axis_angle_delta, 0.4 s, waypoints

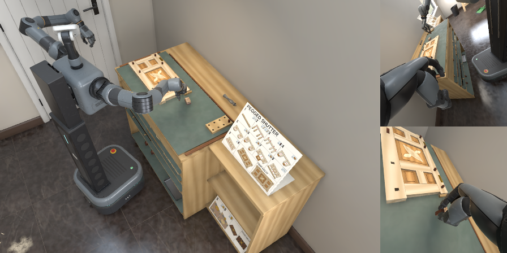R 489 -335 933, 0 -1 -100, 90 44 0, 0, tips 16 35 123, 24 55 125, 6 45 64, -14 43 57. L 368 452 1004, 0 0 -100, -17 99 0, 20, tips 17 -21 107, 26 -72 109, 6 -44 75, -13 -40 67. Base. Camera -488 -1356 2294, 47 45 -76, 69 -73 0

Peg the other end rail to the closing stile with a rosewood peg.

right position: -4.2 11.1 -0.3; rotation: 0.00 0.01 1.00 24.2; thumb: 0.4 1.3 -0.4; index: -0.1 -1.3 -0.6; middle: 0.0 0.0 0.1; ring: 0.0 0.0 0.0
left position: 0.0 0.0 0.0; gripper: 2.0; thumb: 0.0 0.0 0.0; index: 0.0 0.1 0.0; middle: 0.0 0.1 0.0; ring: 0.0 0.0 0.0
base: 0.0 0.0 0.0
